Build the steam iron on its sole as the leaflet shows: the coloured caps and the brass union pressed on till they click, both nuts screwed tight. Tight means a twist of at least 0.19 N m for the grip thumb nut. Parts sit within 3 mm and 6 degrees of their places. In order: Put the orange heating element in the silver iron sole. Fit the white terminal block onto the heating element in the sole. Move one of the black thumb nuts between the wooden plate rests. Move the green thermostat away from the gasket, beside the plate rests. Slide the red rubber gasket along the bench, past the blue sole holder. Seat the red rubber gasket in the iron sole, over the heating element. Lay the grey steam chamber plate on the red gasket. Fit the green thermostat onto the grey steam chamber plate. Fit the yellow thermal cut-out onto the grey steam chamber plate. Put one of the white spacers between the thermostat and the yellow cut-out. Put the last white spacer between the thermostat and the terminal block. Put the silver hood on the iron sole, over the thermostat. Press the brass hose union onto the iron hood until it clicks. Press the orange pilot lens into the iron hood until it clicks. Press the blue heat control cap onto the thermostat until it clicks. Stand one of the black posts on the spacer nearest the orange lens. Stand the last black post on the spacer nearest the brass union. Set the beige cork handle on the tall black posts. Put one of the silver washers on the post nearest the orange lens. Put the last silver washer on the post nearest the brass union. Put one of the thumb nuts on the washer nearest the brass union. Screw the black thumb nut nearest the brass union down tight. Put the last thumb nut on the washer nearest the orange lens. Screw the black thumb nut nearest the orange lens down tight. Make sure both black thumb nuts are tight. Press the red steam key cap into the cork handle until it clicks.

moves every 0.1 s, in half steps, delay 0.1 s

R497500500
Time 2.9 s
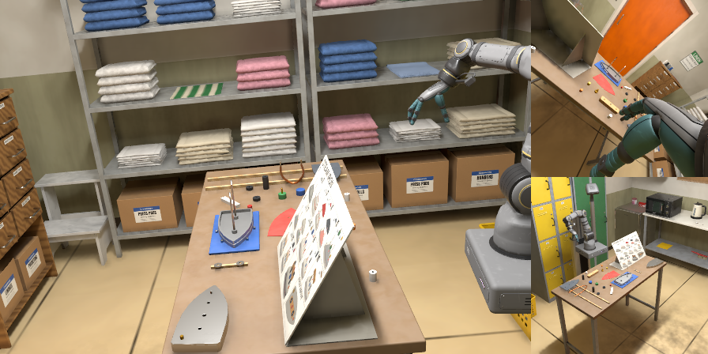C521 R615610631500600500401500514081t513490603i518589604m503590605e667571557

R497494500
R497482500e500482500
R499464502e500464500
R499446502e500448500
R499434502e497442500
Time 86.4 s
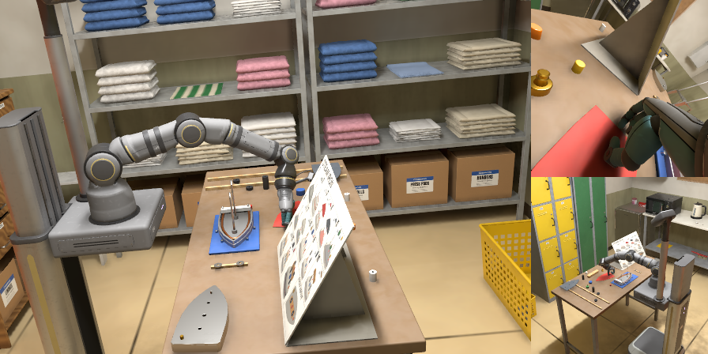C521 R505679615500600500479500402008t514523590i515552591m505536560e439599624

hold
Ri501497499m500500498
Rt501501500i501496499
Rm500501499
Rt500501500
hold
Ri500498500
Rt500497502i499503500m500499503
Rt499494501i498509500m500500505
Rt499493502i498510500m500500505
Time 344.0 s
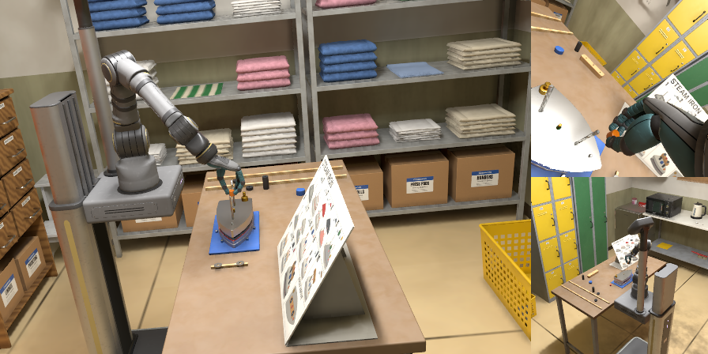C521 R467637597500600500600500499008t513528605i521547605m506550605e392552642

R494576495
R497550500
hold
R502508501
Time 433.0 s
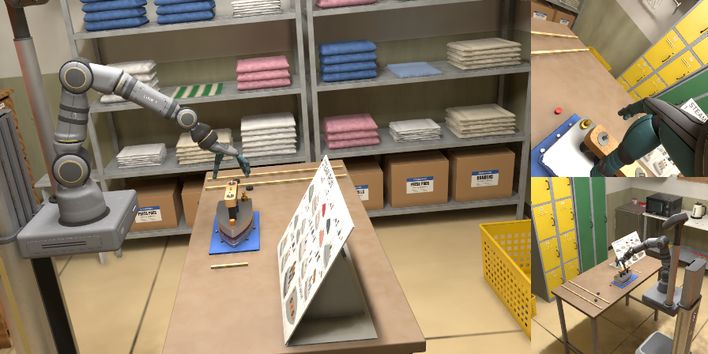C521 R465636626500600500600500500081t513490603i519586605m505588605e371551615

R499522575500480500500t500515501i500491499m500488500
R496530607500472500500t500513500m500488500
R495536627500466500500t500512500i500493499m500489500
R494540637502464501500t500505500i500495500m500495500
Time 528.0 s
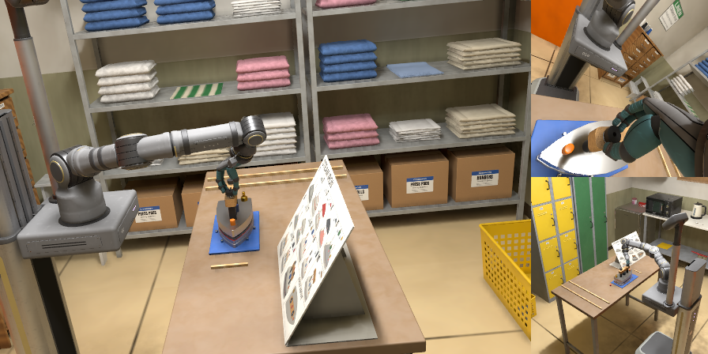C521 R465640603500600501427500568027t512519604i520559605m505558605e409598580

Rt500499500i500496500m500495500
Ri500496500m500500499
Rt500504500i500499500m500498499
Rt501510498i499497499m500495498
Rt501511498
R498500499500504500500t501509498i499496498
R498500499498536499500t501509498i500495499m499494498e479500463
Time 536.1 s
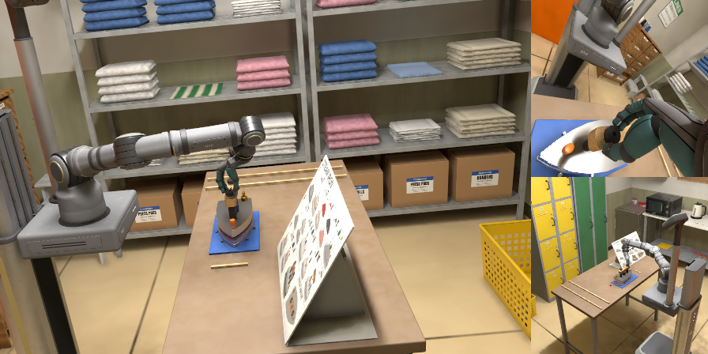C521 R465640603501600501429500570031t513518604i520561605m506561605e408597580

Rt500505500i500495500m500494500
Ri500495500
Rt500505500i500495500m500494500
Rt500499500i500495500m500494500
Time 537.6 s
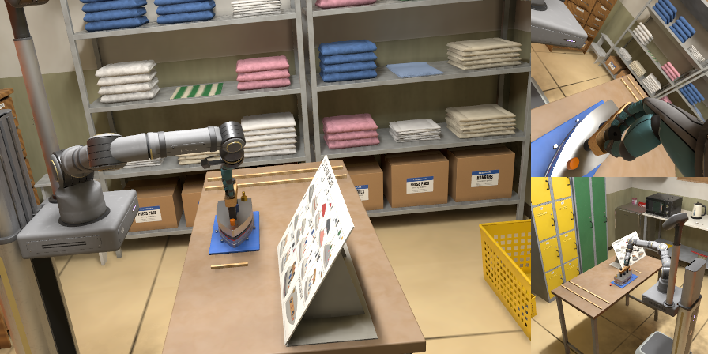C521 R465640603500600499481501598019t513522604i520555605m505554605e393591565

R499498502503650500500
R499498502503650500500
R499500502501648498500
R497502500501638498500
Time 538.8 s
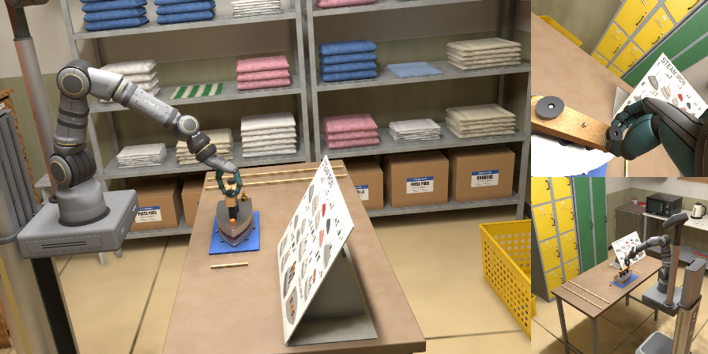C521 R464640603498600501593502464019t511524604i520555605m505556606e374552606

R502496501496646499500
R502496501496650499500
R500498503496650502500
R500498503496650502500t501512497i499494498
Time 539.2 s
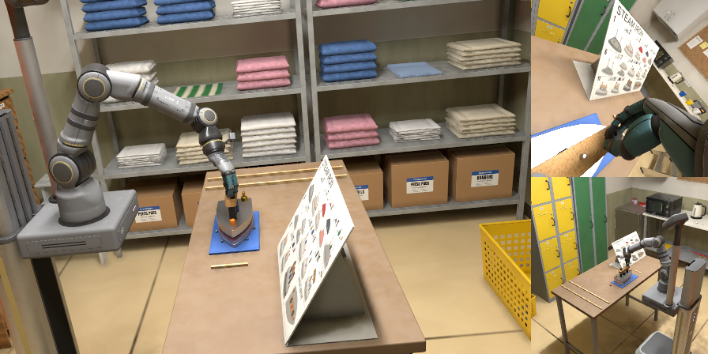C521 R465640602500600502533502406019t514523604i520555605m505555605e386557609

R500498503497650503500e600586509
R500498503499648502500
R499498502499644502500
R499498502499608502500
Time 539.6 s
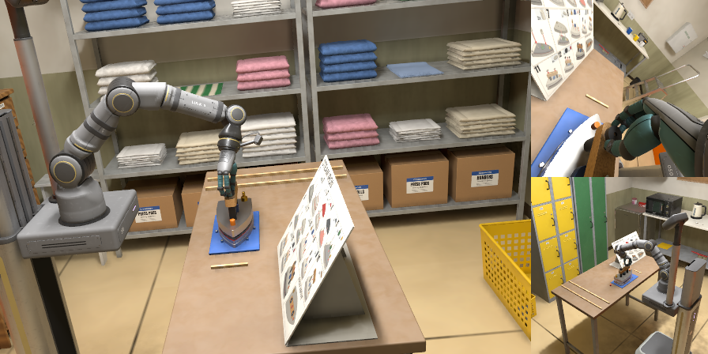C521 R465640602501600501453501412019t513523604i520555605m505555605e401569610

hold
hold
hold
hold
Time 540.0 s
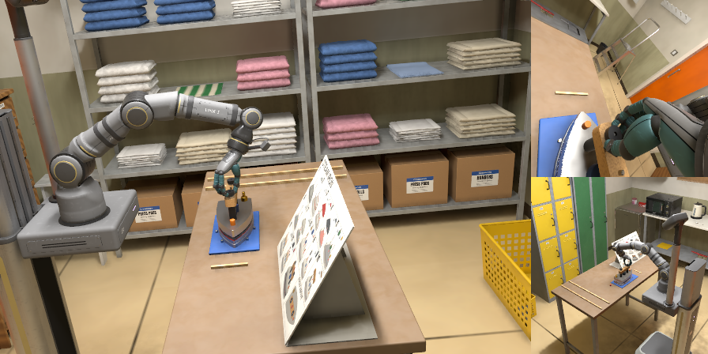C521 R465640603500600500419500442019t513523604i520555605m505555605e408577610

Rt500512496i499493498
Rt500507498i499496499m500496498
Rt500501500i500499500m500499500
Rt500499500i500501500m500501500
Rt500498500i500502500m500501500
R500498500t500498500i500502500m500502500
R500498500t500498500i500502500m500503500
Rt500497500i500504500m500504500
Ri500503500
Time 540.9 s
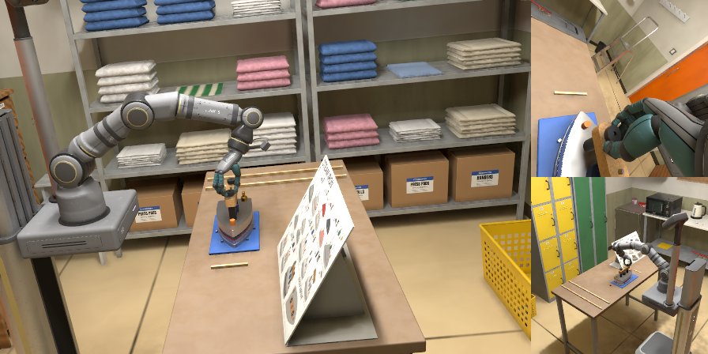C521 R465640603500600500418500443025t513520604i520558605m505558606e408578610

Rm500502500
hold
R500500500500480500500
R501500498500438500500
R500498500500398500500e449436501
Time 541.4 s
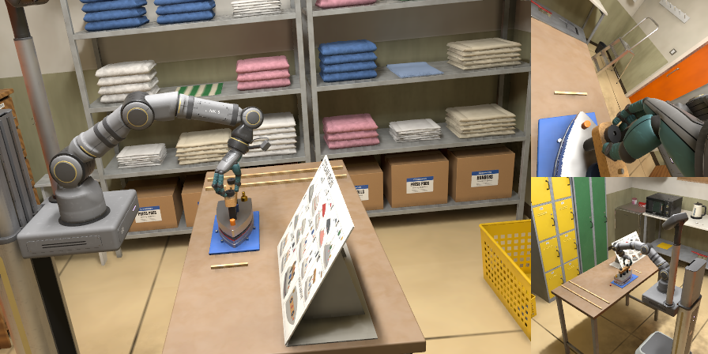C521 R465640603500600500419500441031t513518604i520561605m505561606e408577610

R498498499500370500500m501500499
R498498499500358500500
R498498499500354500500
R499498502498354499500
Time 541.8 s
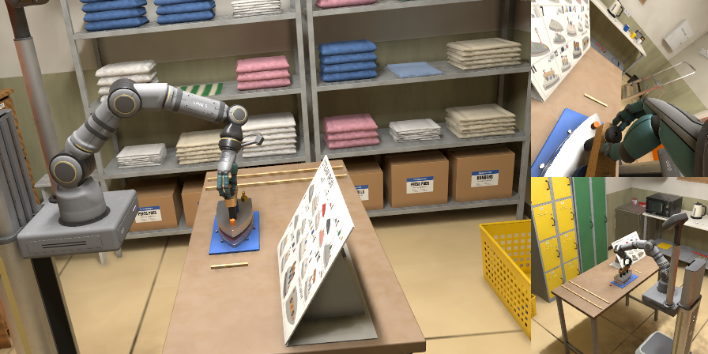C521 R465640603500600501459501409031t513518604i520561605m505561605e399566610

R499498502498354499500
R497498500500356500500
R497498500500356500500
R497500500500362500500
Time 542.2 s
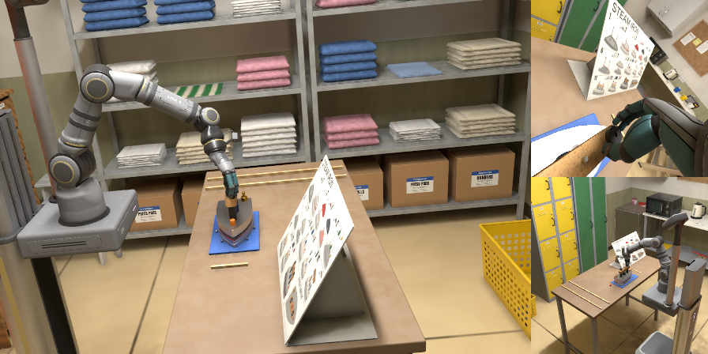C521 R465640603500600500538500407031t513518604i520561605m506561605e383555609

R497500500500376500500
R500498500501390498500
R503498497501400498500e480500446
R505500497503404497500
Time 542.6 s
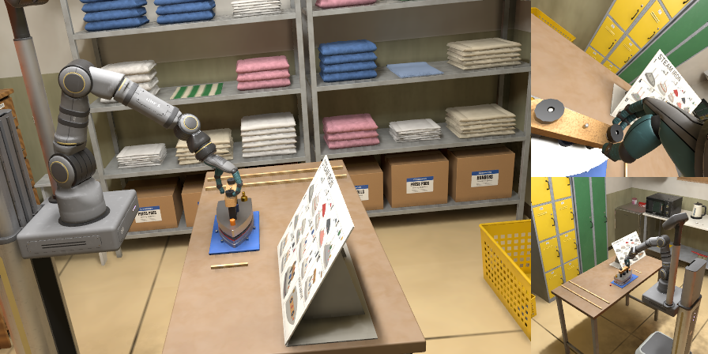C521 R464640603498600500593502464031t513518604i520561605m506561605e373551606

R504498495503402497500
R505494497503394497500
R505488497504380495500
R505486497504368495500
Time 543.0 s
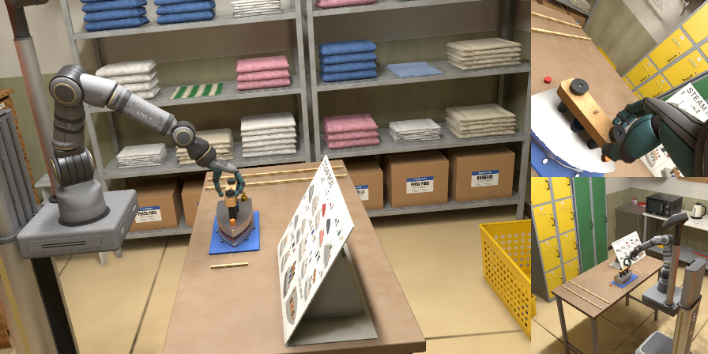C521 R464641603498600499598503518031t513518604i520561605m506561605e372555590

R504488495505360497500
R502494494504356498500
R502500494504354501500e592640442
R501504496503352503500
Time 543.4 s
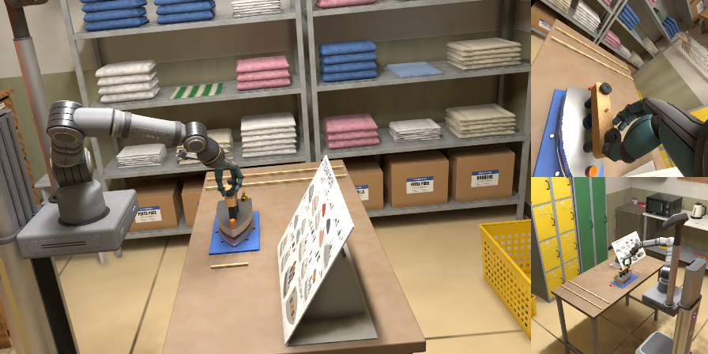C521 R465639603500600498561501580031t513518604i520561605m506561605e377574565

R500504497503352503500
R498504499500352503500
R497504500500354503500
R497504500499370504500
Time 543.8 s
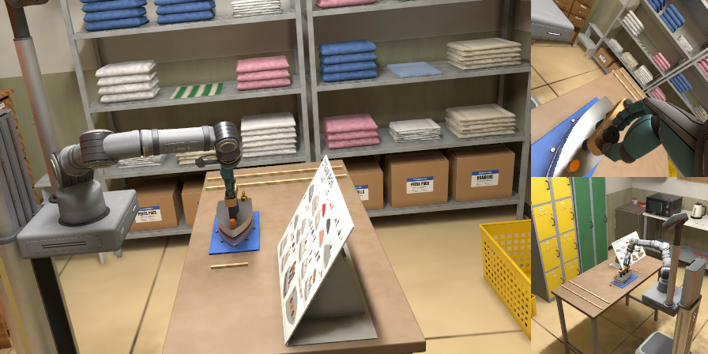C521 R465639602502600500484501599031t513518604i520561605m506561605e394590566

R496504502499402504500
R496502502499438504500
hold
R498500499
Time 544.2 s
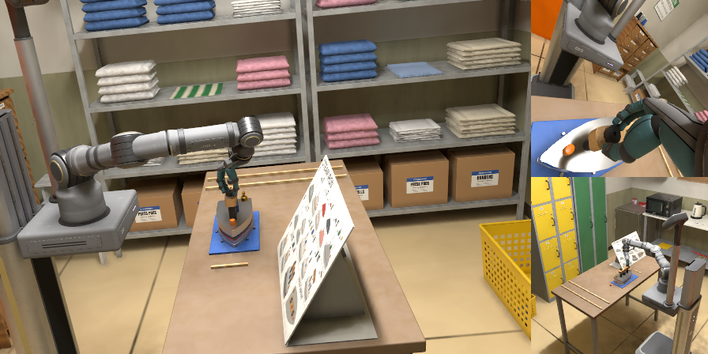C521 R465640603501600501431500572031t513518604i520561605m506561605e407596578

hold
Rt500505500i500495500m500496500
hold
Ri500495500m500496500
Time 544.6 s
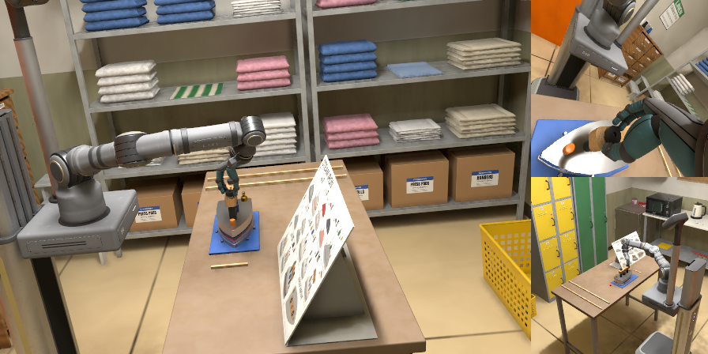C521 R465640603500600500427500569029t513518604i520560605m506560605e408596580

Rt499499500i500494500m500496500
Ri500495500m500496501
Ri500499500m500496501
Rm500495500
Rt500504499i499496499m500499499
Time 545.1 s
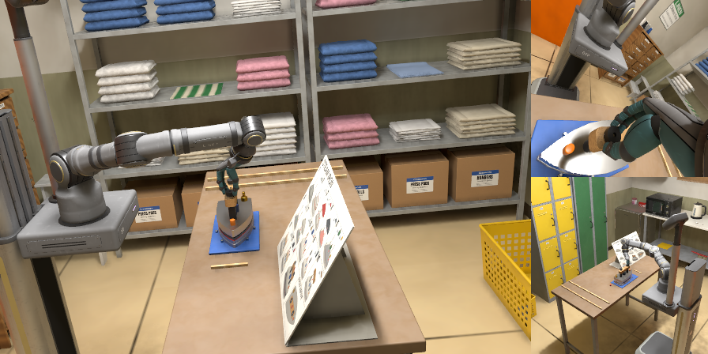C521 R465640603500600500427500569023t513519605i520555606m506554606e408596580

Rt501509499i499493499m499497498
Rt501511498i499493498m499495497
R500500500500520500500
R500500500500562500500e462492446
R501500498500606500500
R501498498500632500500t500510497i499493498
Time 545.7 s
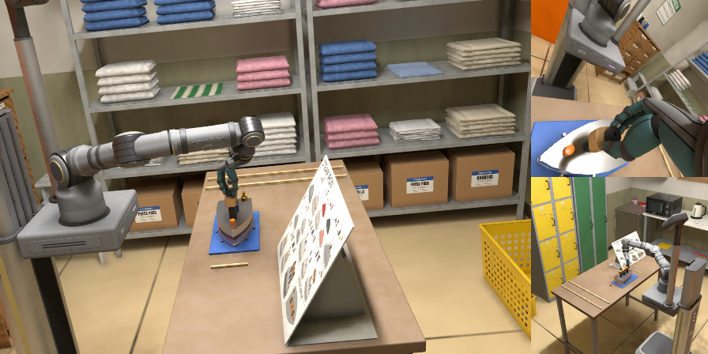C521 R465640603500600500431500572020t513521604i520553605m505553605e406596578

R501498498502646501500t501512497
R500498500503650500500t501513497i498492498m500494498
R500498500503650500500e376414463
R498498499503650500500
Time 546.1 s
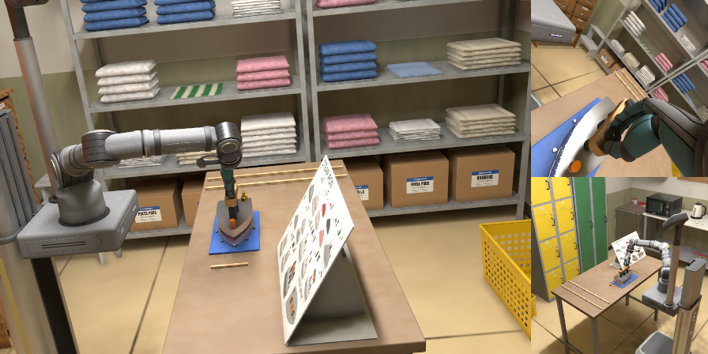C521 R465640603500600498503502600020t512521604i521553605m505553605e390588564

R498500499503650500500
R498500499501650498500
R497502500501644498500
R498504499500630497500
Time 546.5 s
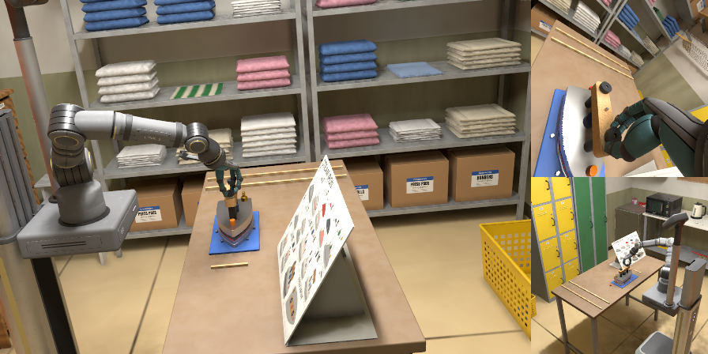C521 R465640603499600499575502566019t511521604i520552606m505554605e375570568

R497502497500618497500
R497500497500608497500t505512497e499444659
R497496497500600497500
R497496497500596497500
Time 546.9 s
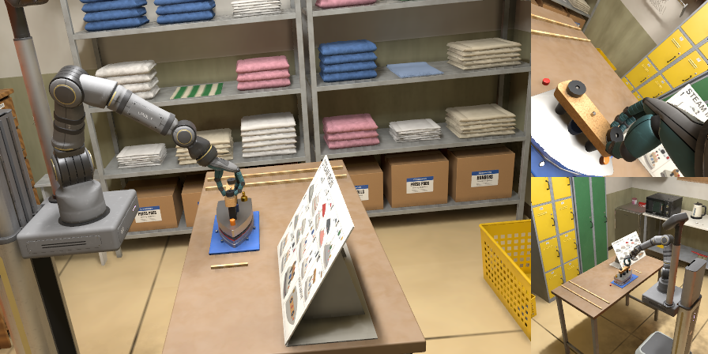C521 R465641603498600500600502504018t510522604i520552605m505554605e373553595

R498496499500602497500
R498498499498618499500
R498498499497634497500
R498498499496644499500
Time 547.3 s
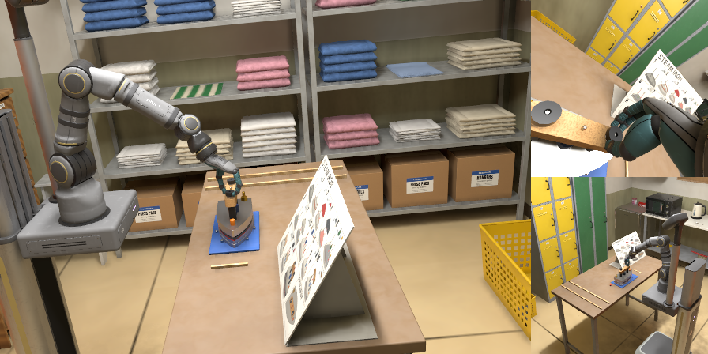C521 R465640603499600502587502450019t512523604i520554606m505555605e375552607

R500498500496648499500i499490497
R499498502496650502500
R499498502496650502500
R497498503497650503500
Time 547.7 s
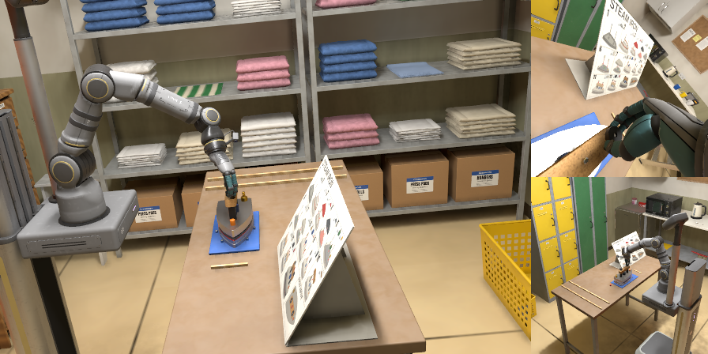C521 R465640602500600501525501403019t513522604i521552606m505554605e387558610

R497498503499650502500
R497498503499650502500
R499498504499632502500
R499498504499588502500
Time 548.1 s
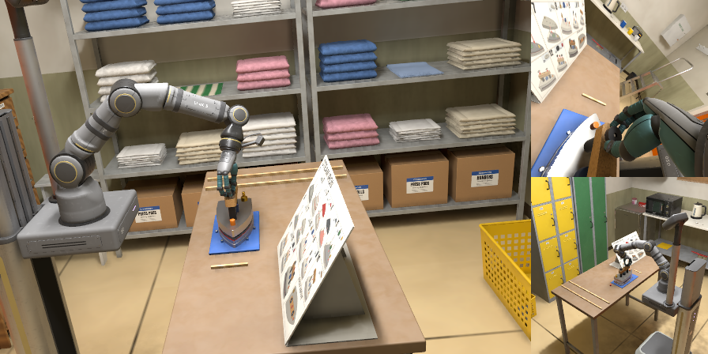C521 R465640602501600501446501416019t513522604i521552606m505554605e403570612

R499498504499546502500
hold
hold
R500498503
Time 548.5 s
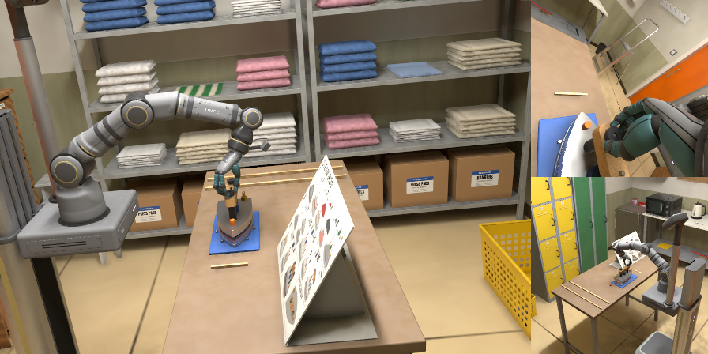C521 R465640602500600500419500442019t513522604i521552606m505554605e408578612

Rt501510497i498493497m500495498
Rt500504499i499497499m500498499
Rt500499500i500501500m500501500
Rt500499500m500501500
Rt500498500i500501500m500501500
Rt500498500i500502500m500502500
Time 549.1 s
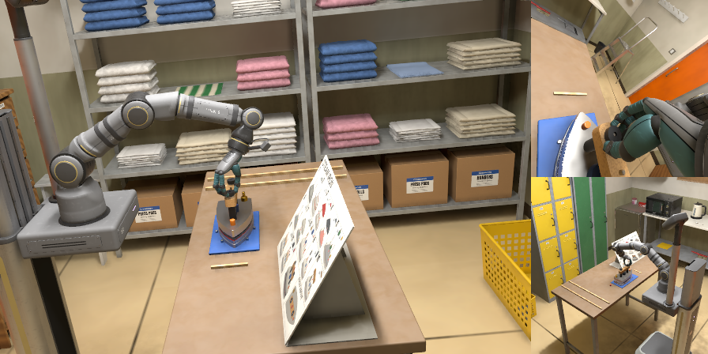C521 R465640603500600500418500443023t513520604i521555606m506556605e408578612

Rt500496500i500504500m500505500
Rt500497500i499508499
Rt500499500i499506499
Ri499503500
R500500497500498500500e499500492
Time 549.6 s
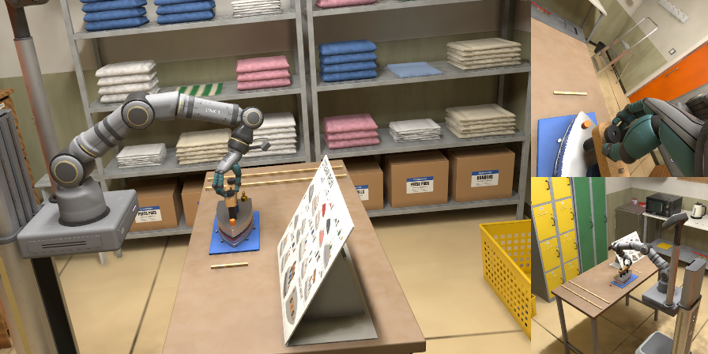C521 R465640603500600500418500443031t513517604i520562605m506561605e408578612

R501500498500466500500i500499500
R500500497500424500500
R500498500500388500500
R499496502500370500500
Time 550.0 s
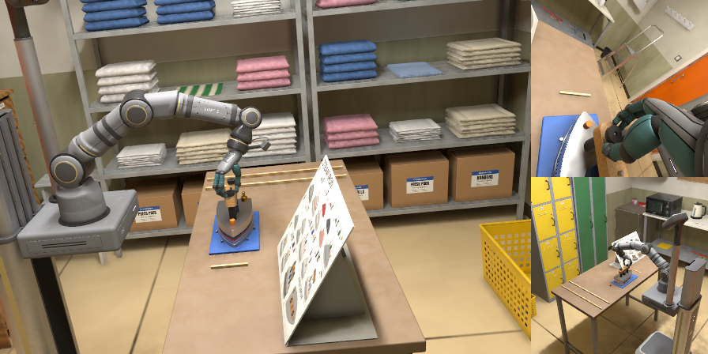C521 R465640603500600500427500431031t513518604i520561605m506561605e407575611

R498496499500362500500
R498498499500360500500
R498498499500360500500e405432482
R499500502500360500500
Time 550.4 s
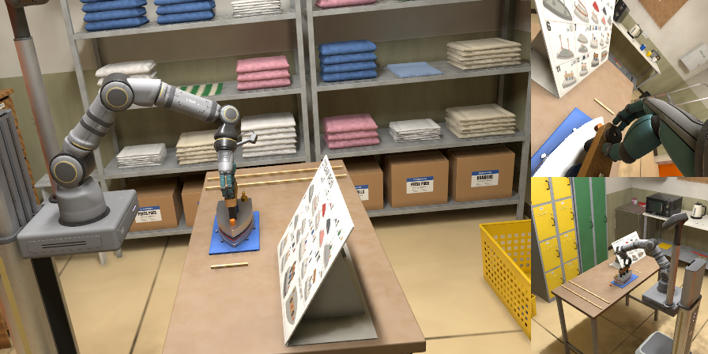C521 R465640603500600500482500402031t513518604i520561605m506561605e394562611

R499500502500360500500
R497500500500362500500
R497498500500372500500
R497498500501384498500
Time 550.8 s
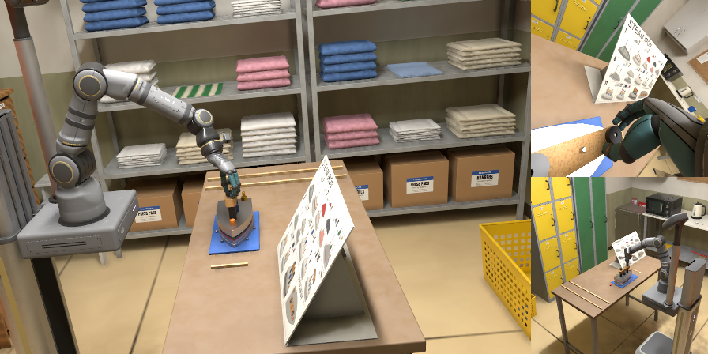C521 R465640603499600500564501423031t513518604i520561605m506561605e380554609

R500498500501394498500
R503498497501400498500
R504500495501404498500
R505500497501404498500e495524385
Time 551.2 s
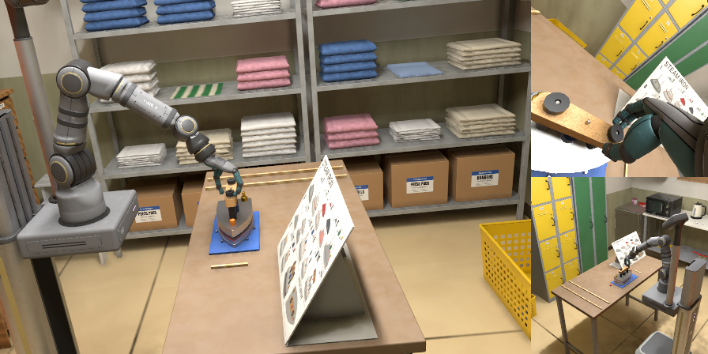C521 R464640603498600500597502475031t513518604i520561605m506561606e372551605

R505498497503394497500
R507490498505380497500
R505486497507368495500
R504486495505362497500i500499500
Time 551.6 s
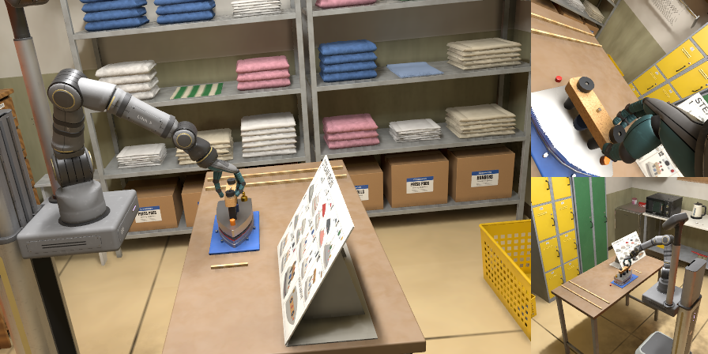C521 R464642603498600498595503532031t513518604i520562605m506561605e373557585

R502492494505360497500
R502498494504360498500
R501502496504360501500
R500504497503366503500
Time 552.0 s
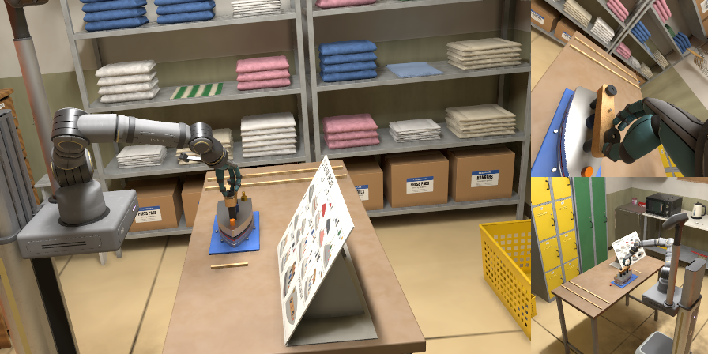C521 R465640603501600499547501588031t513518604i520561605m506561605e380577564

R498504499502394504500
R497504500500426503500
R497502500500460503500
hold
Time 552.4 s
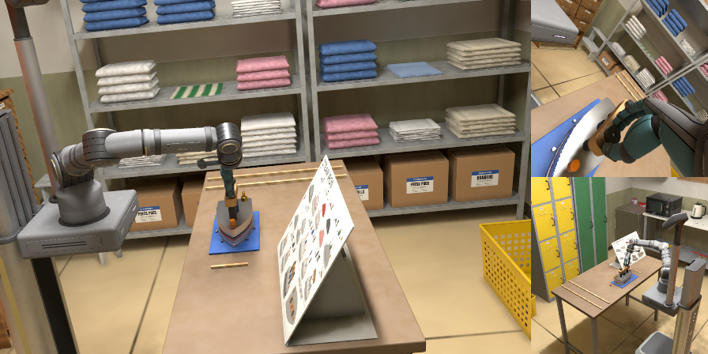C521 R465640603501600500486500599031t513518604i520561605m506561605e394589566

hold
Rt500502500i500498500m500497500
Rt500504500i500495500m500495500
Rm500495500
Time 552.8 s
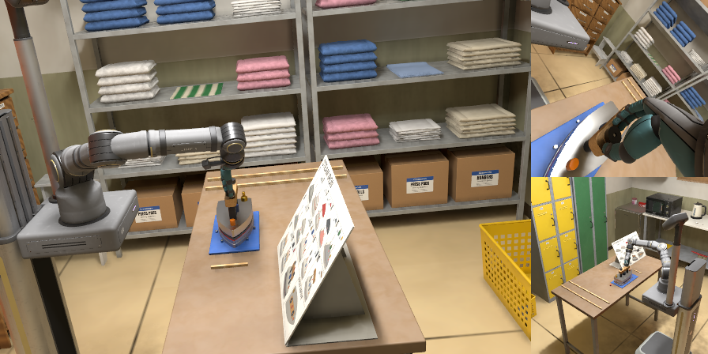C521 R465640603500600500478500598030t513518604i520561605m506561605e396590568

Rt499504500i500495500m500494500
Rt499499500i500495500m500494500
Ri500495500m500499499
Rt500505499i499498499m500497498
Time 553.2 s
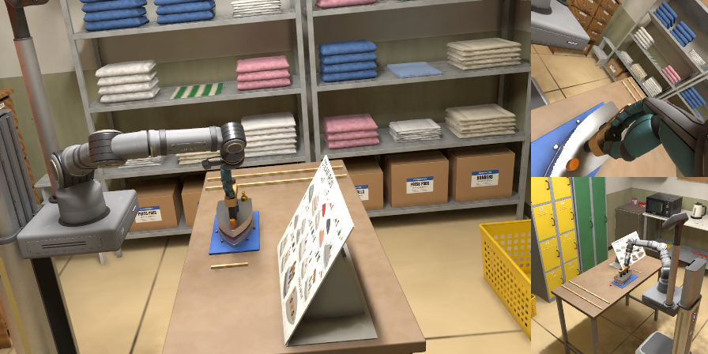C521 R464640603500600500478500598022t513520604i520555605m506555606e396590568

Rt502517496i499495498m499493497
R501500498t502521494i499493497m499491496
Rt502519495i499492498
R500500500500506500500i499491498m500490497
R500500500500540500500
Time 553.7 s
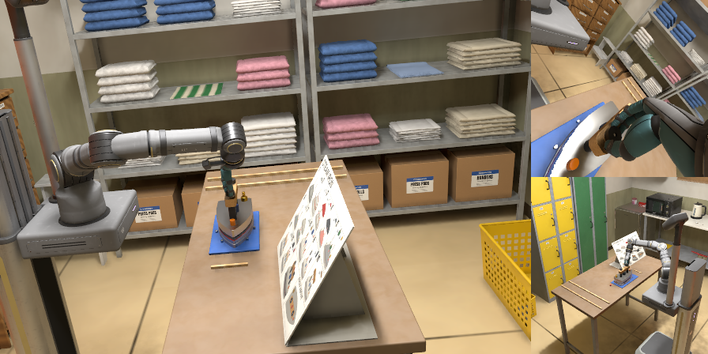C521 R465640603500600500478500598019t513523604i520554605m505554605e396591568

R500500500500580500500i498491497m500491497e432462466
R500498500500610500500
R500498500500626500500t502521493i498490497m499490496
R500500500500632500500t503523491i498489496m499489495
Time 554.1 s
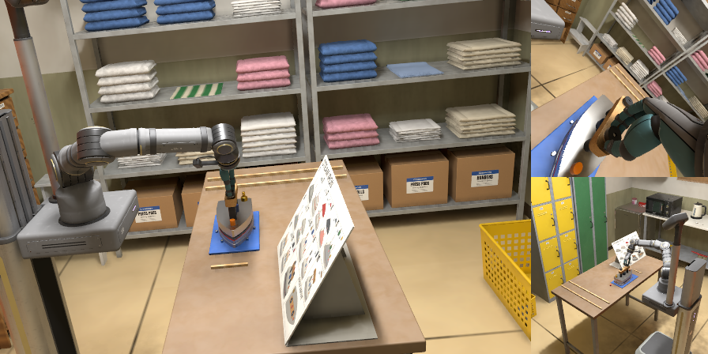C521 R465640603500600500511501599019t512522604i520554605m505553605e388586564

R500500500501634498500t503526490i498488495m500488494
R500500500501634498500
R499502502501632498500
R497502500500624500500i499489496m499488495
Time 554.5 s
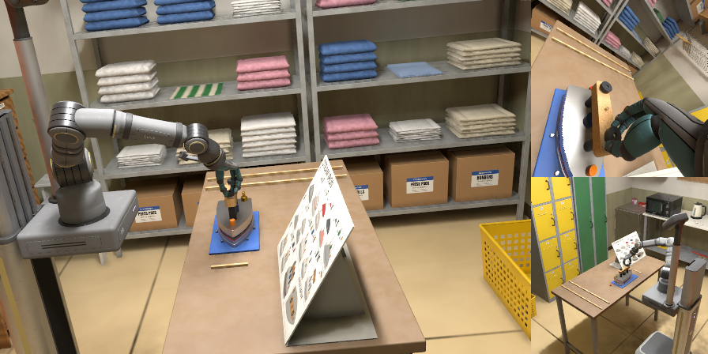C521 R465640603499600499574501567018t511522604i520553605m506553605e375569569

R497502500500614500500
R498500499498606499500t507525491e497444655
R498498499500600497500
R498498499500598497500t509525490m499486494
